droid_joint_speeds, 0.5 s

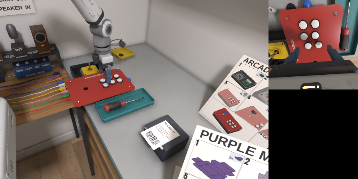R joints -31 44 101 0 35 -150, 533 282 99, 1 1 -100, 0 -100 -1, 86. Torso joints 570. Base. Camera 319 -346 554, 40 66 -63, 88 -48 6

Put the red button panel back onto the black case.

[0.00, 0.03, -0.01, 0.00, -0.03, 0.00, 0.22, 0.000, 0.000, 0.000, 0.000]
